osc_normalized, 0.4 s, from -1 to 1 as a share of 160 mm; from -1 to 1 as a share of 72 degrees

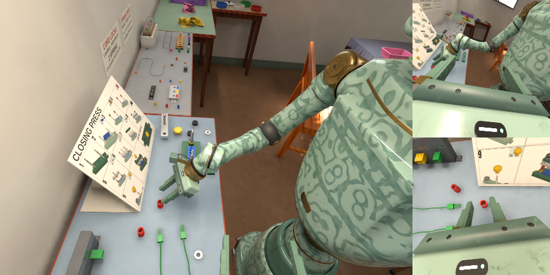R 558 -80 76, 68 17 -72, 25 -97 0, 37. L 359 172 315, -14 -97 -18, -99 12 10, 110. Base. Camera 503 326 738, -10 -71 -70, -99 4 10

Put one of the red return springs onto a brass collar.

[0.069, 0.027, -0.058, 0.000, -0.004, 0.001, 0.33, 0.000, 0.000, 0.000, 0.000, 0.000, 0.000, -1.00, 0.000, 0.000, 0.000]
